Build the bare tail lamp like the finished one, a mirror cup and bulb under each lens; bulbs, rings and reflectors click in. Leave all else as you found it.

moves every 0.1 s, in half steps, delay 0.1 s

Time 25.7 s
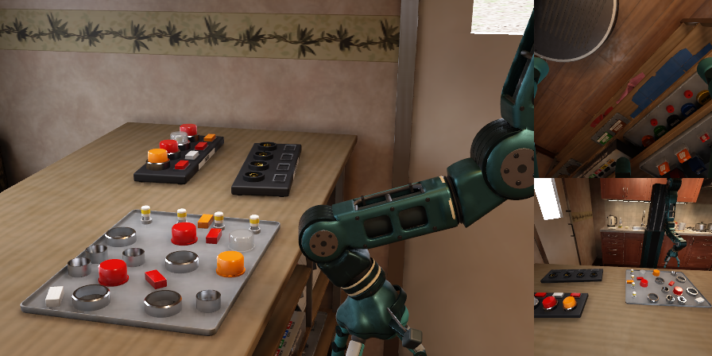C518 R541649475500600500400500505148t500416653i573542653m427542653e583564474

hold
R500500500500508500500t500506500i495497500m505497500
R500500500500518500500t500512500i490494500m510494500
R500498500500530500500t500511500i490494500m510494500
R500496500500538500500t500509500i491495500m509495500
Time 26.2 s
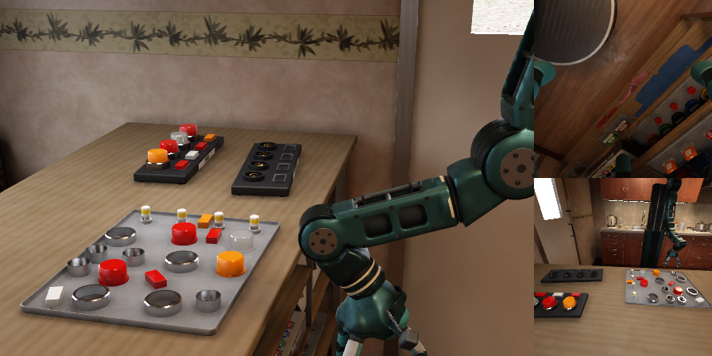C518 R541649475500600500401500513134t500424653i565538653m435538653e583564474

R500492500500544500500t500506500i491495500m509495500
R500490500500552500500t500505500i491495500m509495500
R500488500500556500500t500505500i491495500m509495500
R500484500500556500500t500507500i491495500m509495500
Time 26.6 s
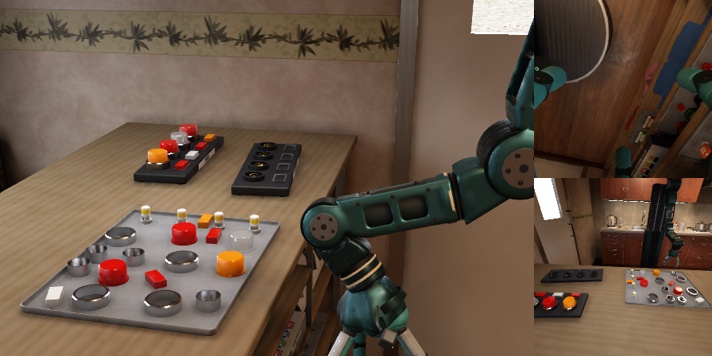C518 R541647475500600500412500547113t500433653i555532653m445532653e585565475

R501482502500556500500t500508500i491495500m509495500
R501480502498556501500t500508500i490494500m510494500
R500478500498556501500t500508500i491495500m509495500
R500476500500556500500t500508500i496498500m504498500
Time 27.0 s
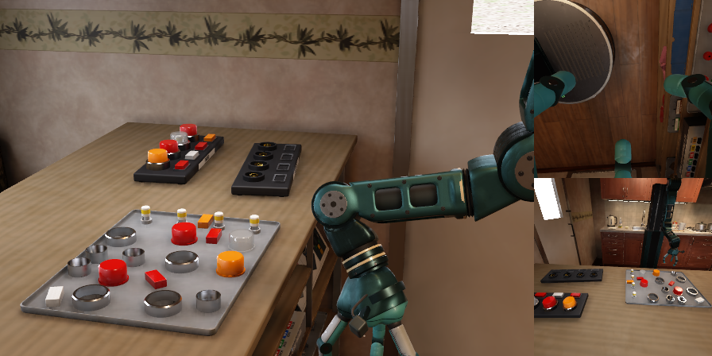C518 R541643475500600500438500579090t500442653i544525653m456525653e591565476

R500472500500556500500t500508500i497498500m503498500
R500470500500558500500t500508500
R502470499500558500500t500504499i491495498m509495498
R502468499500556500500t500519496i473484492m527484492
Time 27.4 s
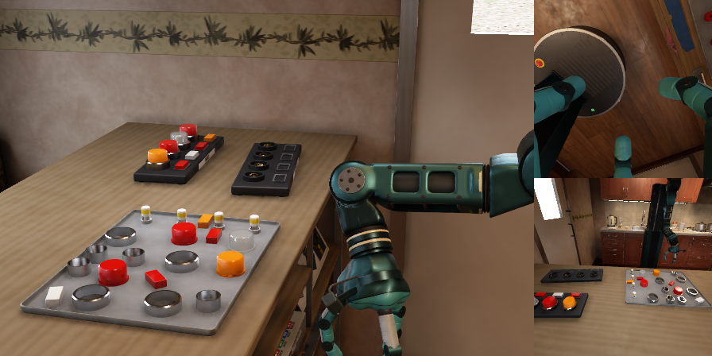C518 R541637475500600500476500597077t500452653i540523653m460523653e598566475

R500464500500556500500t500505499i495497499m505497499
R500462500500556500500t500499501i508504502m492504502
R500460500500556500500
R500460500500556500500t500495501
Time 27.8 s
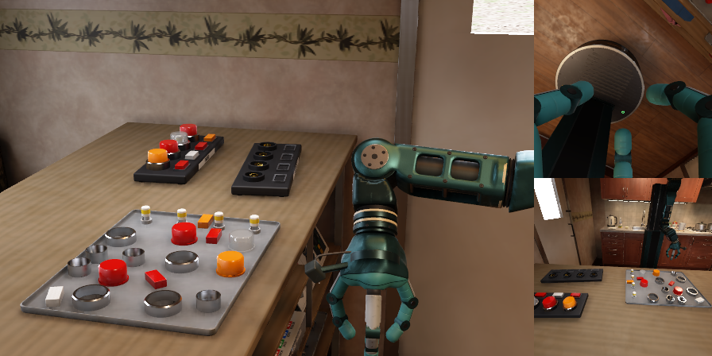C518 R541629475500600500517500599063t500457652i533519652m467519652e605566473

R500460500500554500500
R501462502500548500500
R497464502500534500500
R491464505500518500500
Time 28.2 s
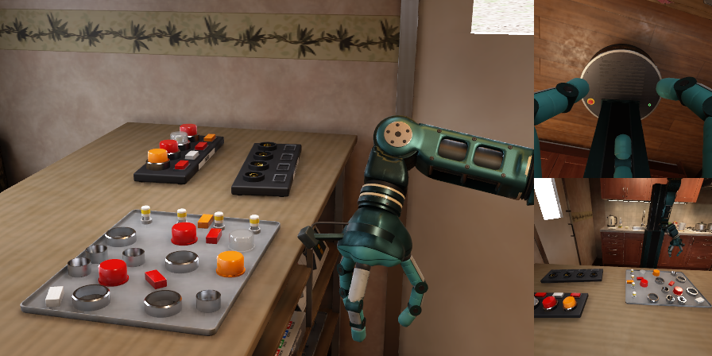C518 R541621475500600500551500586074t500454653i539523653m461523653e612566471

R479456512502512499500
R464444523502514499500
R448434530500518500500
R437430539500522500500
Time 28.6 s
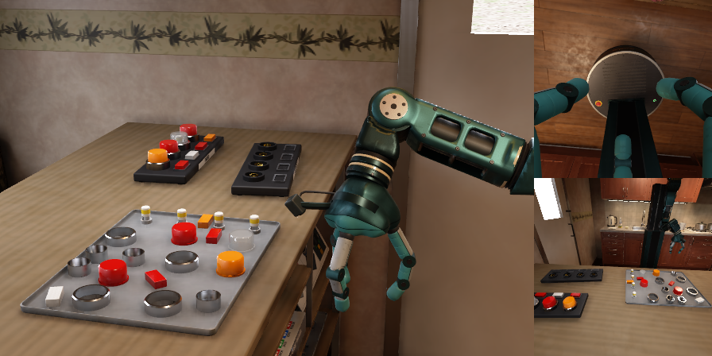C518 R535610478500600500561500579074t500454653i539523653m461523653e608566472

R429430542500524500500
R427432544500524500500
R429434542500524500500
R429434542500522500500
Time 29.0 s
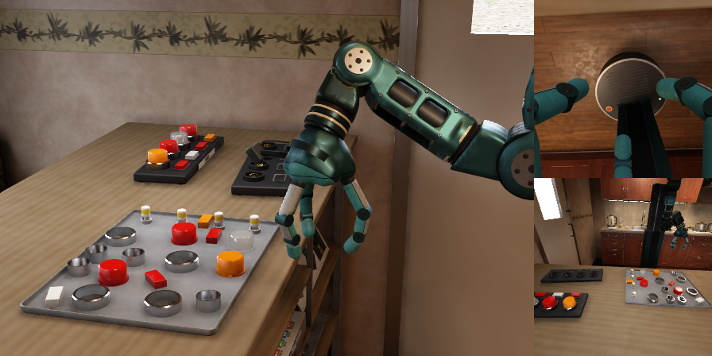C518 R520596487500600500574500568074t500454653i539523653m461523653e592566478

R426432542501522502500
R426434542501520502500
R427434544500520500500
R427434544502518499500
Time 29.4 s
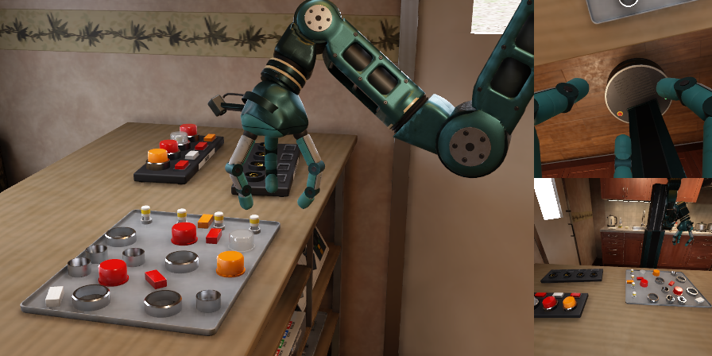C518 R505581496500600500583500555074t500454653i539523653m461523653e574560485

R427434544500518500500
R426434545501518502500
R429444542501518502500
R435456537501516502500
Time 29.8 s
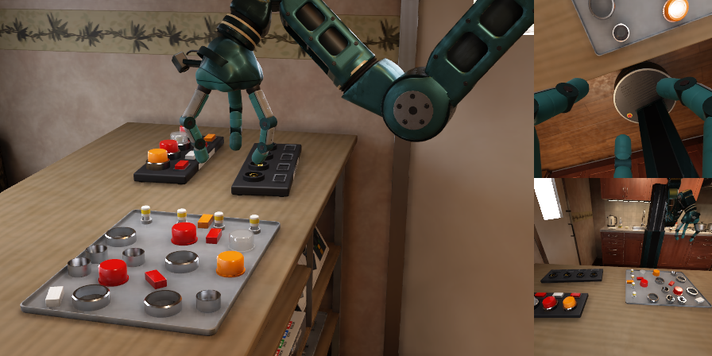C518 R489568506500600500590500544074t500454653i539523653m461523653e556550492

R452478530500512500500
R471498518501506502500
R486508508501502502500
hold
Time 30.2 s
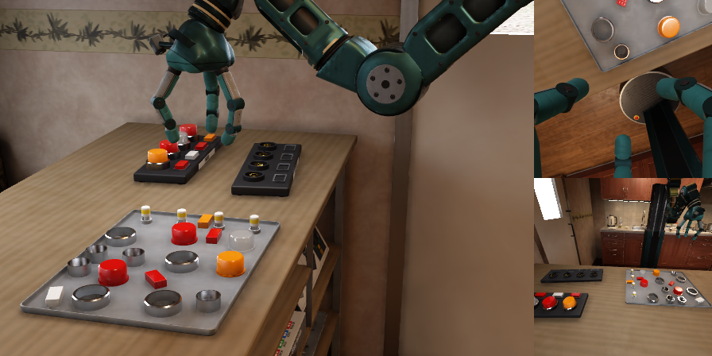C518 R480564511500600500593500537074t500454653i539523653m461523653e548542496

hold
hold
hold
R500504500
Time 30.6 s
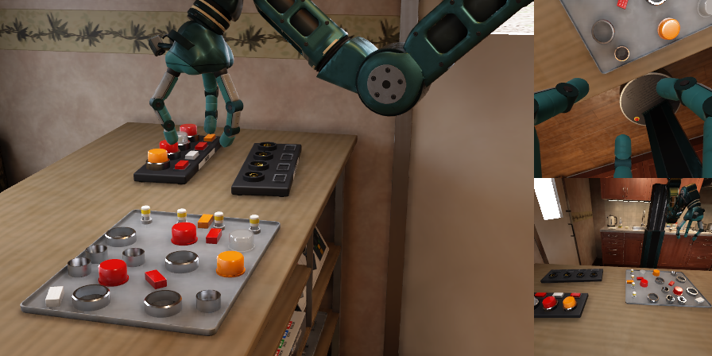C518 R480564511500600500593500537074t500454653i539523653m461523653e548542496

R500512500e500512500
R500522500e500522500
R500532500e500534500
R500540500e500540500
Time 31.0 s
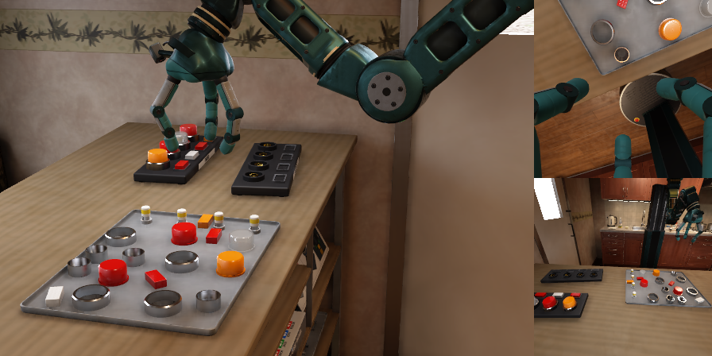C518 R480568511500600500593500537074t500454653i539523653m461523653e548545496

R500550500e502546499
R500552500e503546498
R500548500e502544499
R500542500e500542500
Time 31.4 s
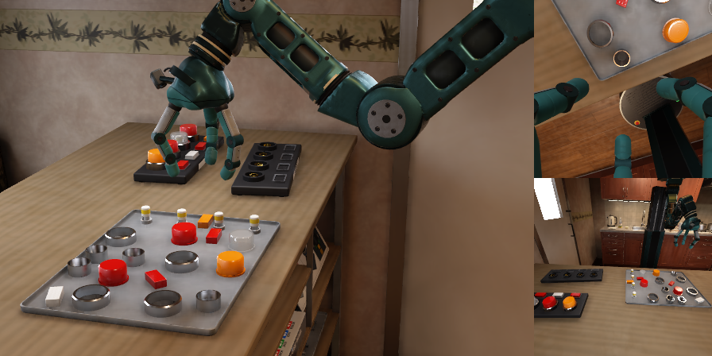C518 R480578511500600500593500537074t500454653i539523653m461523653e549554496

R500540500e500542500
R500542500e500542500
R500540500e500542500
R502542499e500542500
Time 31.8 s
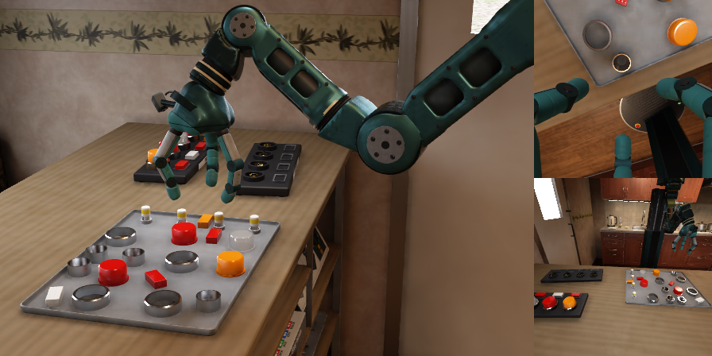C518 R480587511500600500593500537074t500454653i539523653m461523653e549563496

R502542499e502542499
R500542500e500542500
R499540498e498542501
R500542500e500542500
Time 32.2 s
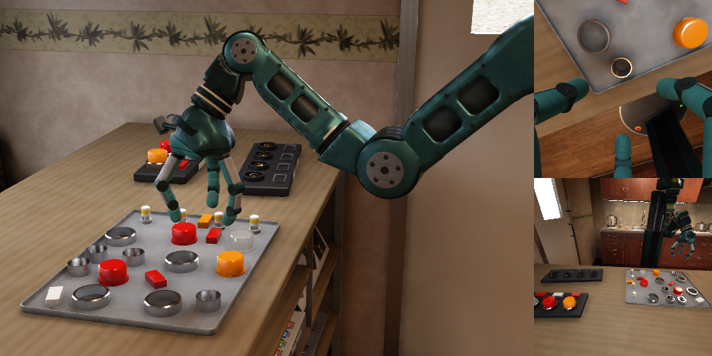C518 R480596511500600500593500537074t500454653i539523653m461523653e549572496

R500542500e500542500
R500540500e500542500
R500540500e500542500
R500540500e500540500
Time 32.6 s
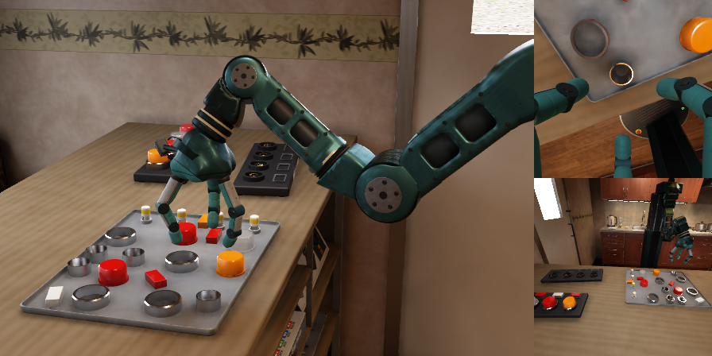C518 R480605511500600500593500537074t500454653i539523653m461523653e549581496

R500540500e500540500
R500542500e500542500
R500538500e498542501
R500528500e494538502
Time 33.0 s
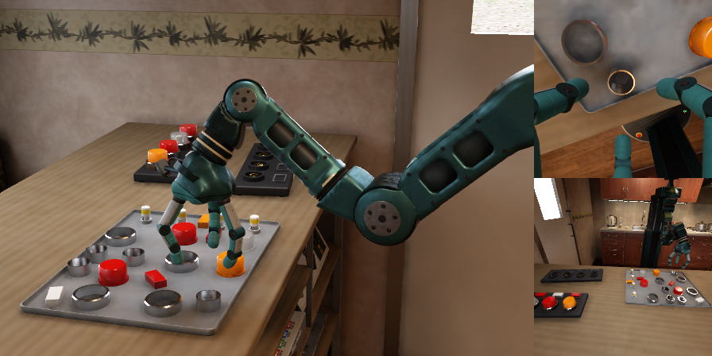C518 R480614511500600500593500537074t500454653i539523653m461523653e549589496

R500516500e496524501
hold
hold
hold
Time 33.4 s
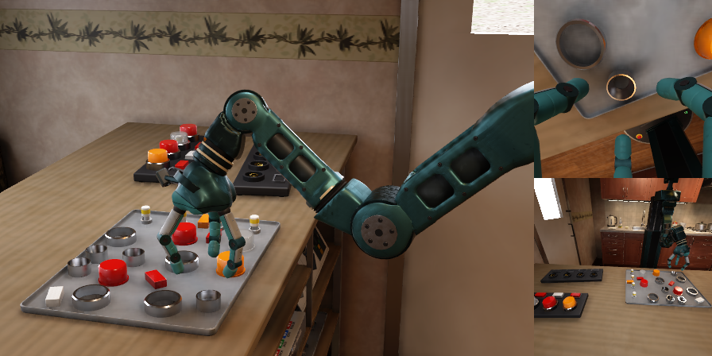C518 R480617511500600500593500537074t500454653i539523653m461523653e548595496

hold
hold
R500522497500502500500t500504500i497498500m503498500
R501542494t500505500i495497500m505497500
R501552494t500505500
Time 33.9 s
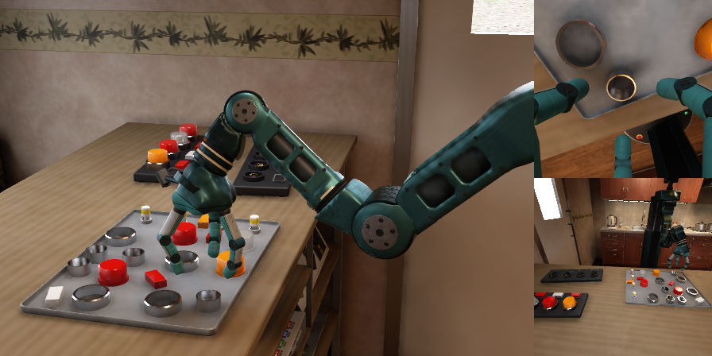C518 R480618511500600500593500536073t500455653i539522653m461522653e548595496

R500550497t500505500i495497500m505497500
R502544499t500505500i495497500m505497500
R500532500t500505500i495497500m505497500
R500518500t500506500i495497500m505497500
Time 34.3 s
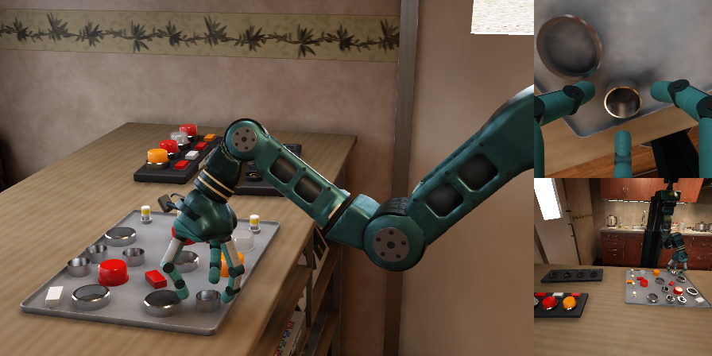C518 R480629510500600500593500536060t500462653i533519653m467519653e552599494

R500510500t500505500i495497500m505497500
Rt500505500i495497500m505497500
Rt500505500i495497500m505497500
Rt500505500i495497500m505497500
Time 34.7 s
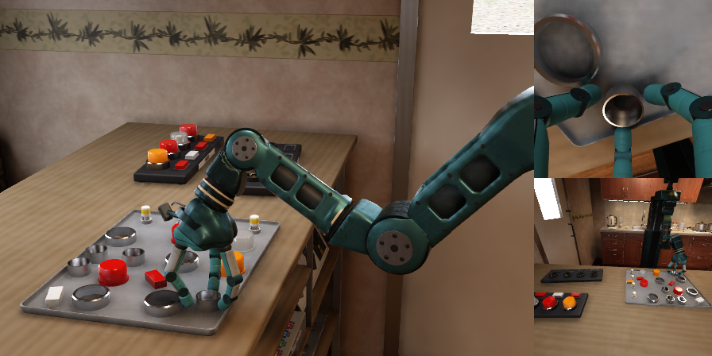C518 R480631510500600500593500536046t500468653i527516653m473516653e553600494

Rt500505500i495497500m505497500
Rt500505500i495497500m505497500
Rt500502500i497498499m503498499
R500498500t500505497i492496496m508496496
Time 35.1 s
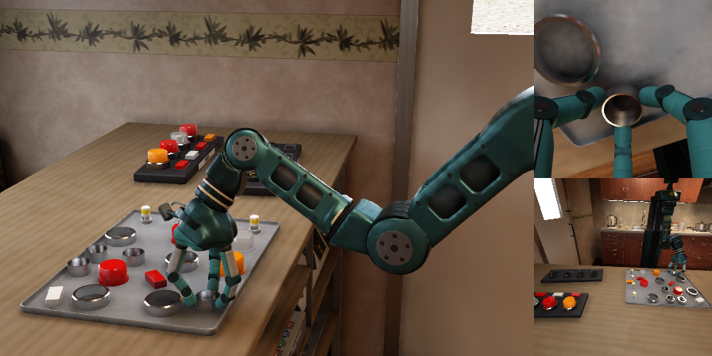C518 R480631510500600500593500536037t500473653i523513654m477513654e553600494

R500494500t500509496i487493494m513493494
R500484500t500512495i485491493m515491493
R500470500t500511496
R500458500
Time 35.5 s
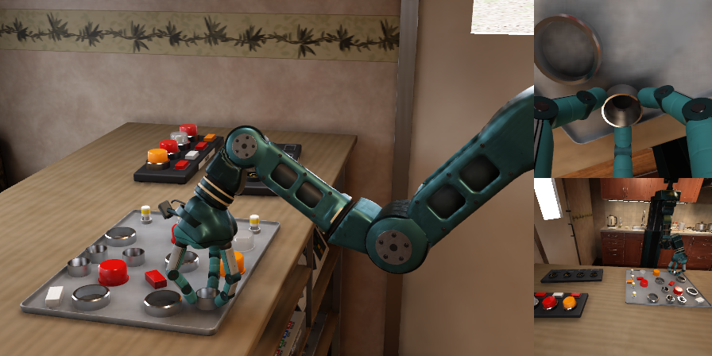C518 R480630510500600500593500536034t500474652i522513653m478513653e553599494

R500450500
R500448500
R500466500
R500488500
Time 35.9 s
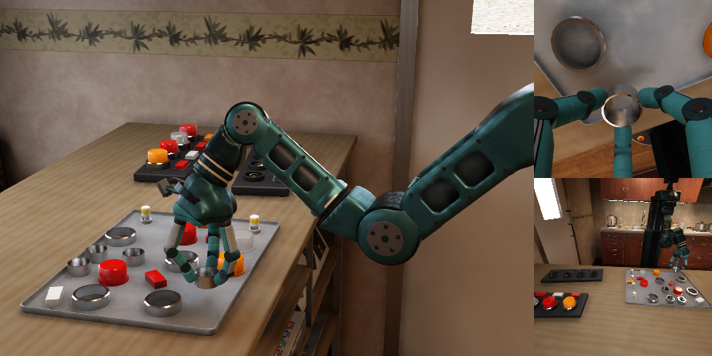C518 R480620510500600500593500536034t500474652i522513653m478513653e549596495

hold
R500500500
hold
B500500495
B500500487
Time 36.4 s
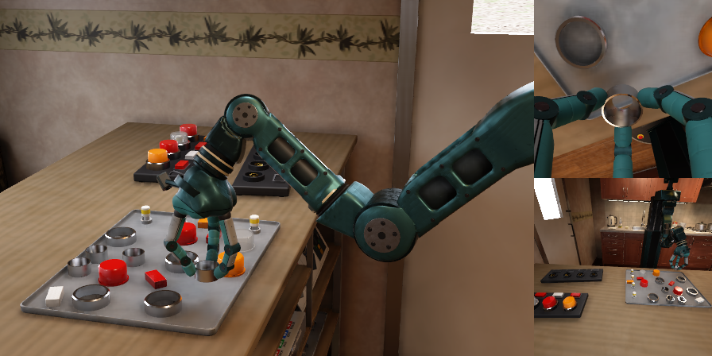C518 R480618510500600500593500536034t500474652i522513653m478513653e549596495

B500500476
R500500503 B500500467
B500500458
B500500450
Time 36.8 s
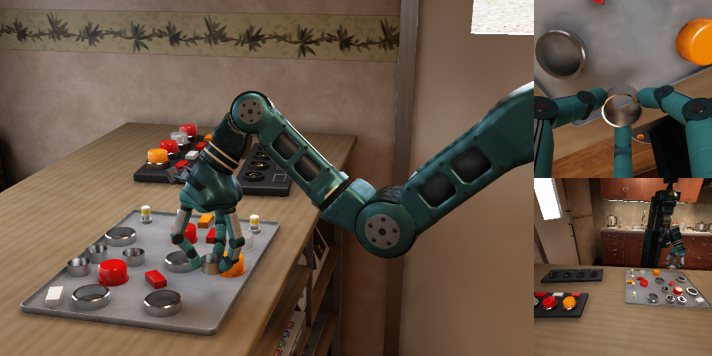C518 R483618519500600500595500530034t500474652i522513653m478513653e550596500

R501500501 B500500442
B500500436
B500500430
R502500501 B500500425
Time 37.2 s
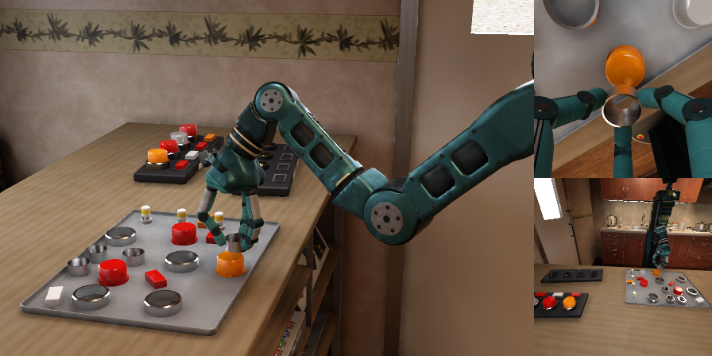C518 R492618541500600500599500514034t500474652i522513653m478513653e556596512

B500500421
B500500418
B500500416
B500500416
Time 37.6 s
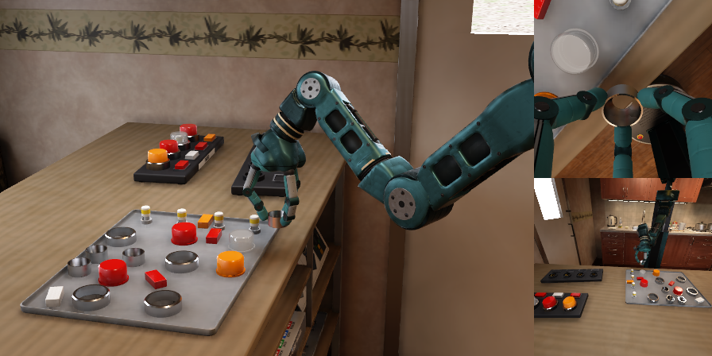C518 R512618570500600500600500491034t500474652i522513653m478513653e566596526

B500500417
B500500419
B500500422
B500500425
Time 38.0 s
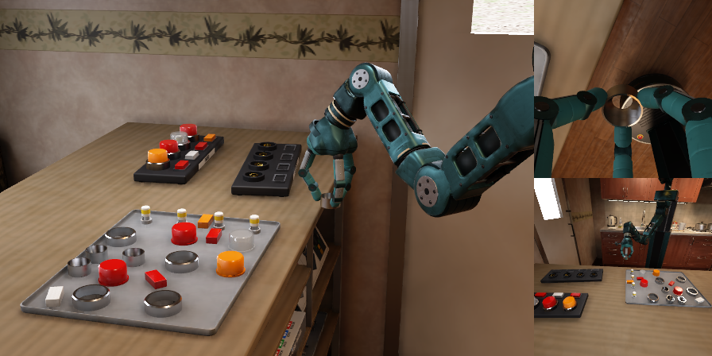C518 R539618594500600500594500467034t500474652i522513653m478513653e581596538

B500500430
B500500437
B500500444
B500500451
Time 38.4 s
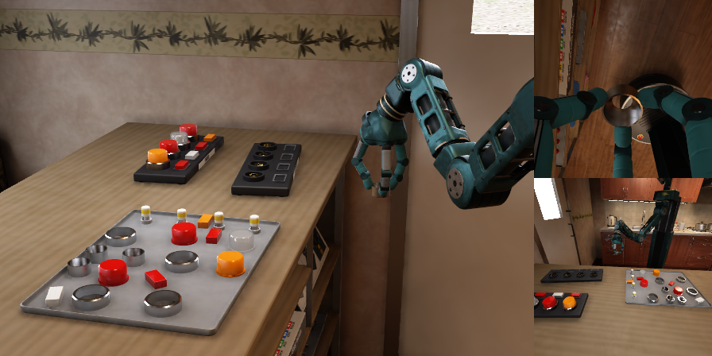C518 R565618609500600500586500448034t500474652i522513653m478513653e596596546

R498500498 B500500460
B500500469
B500500479
R498498500 B500500488
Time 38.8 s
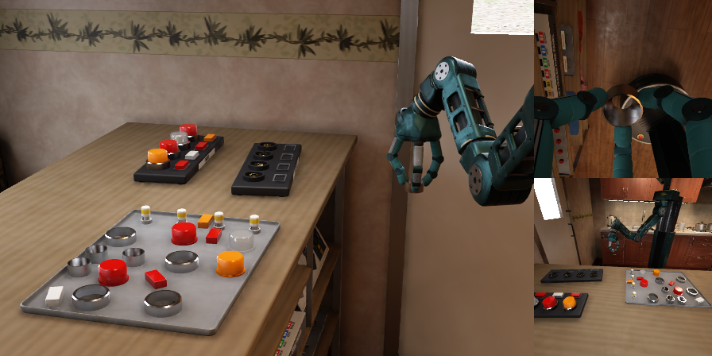C518 R584618615500600500578500438034t500474652i522513653m478513653e606596549

R496498501 B502500496
B509500500
R498502500 B521500501
B533500501
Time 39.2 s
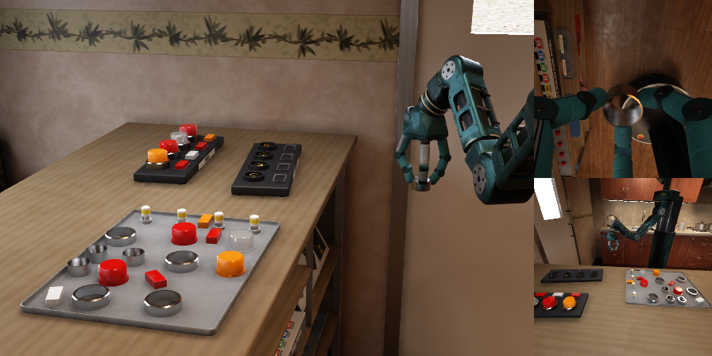C518 R585618616500600500577500437034t500474652i522513653m478513653e606596550

B543500500
B551500500
B559500500
B564500500
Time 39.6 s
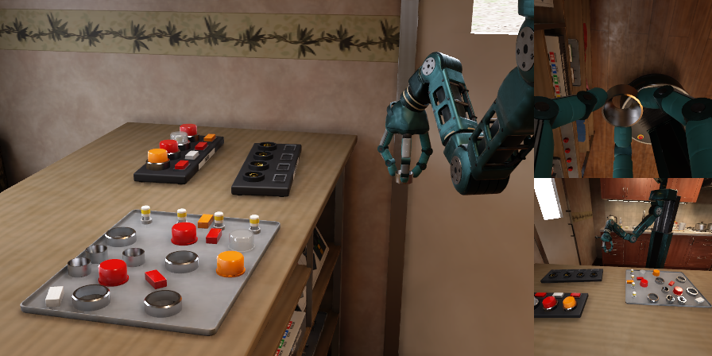C518 R577618632500600500577500437034t500474652i522513653m478513653e598596565

B567500500
B567500500
B566500500
B562500500
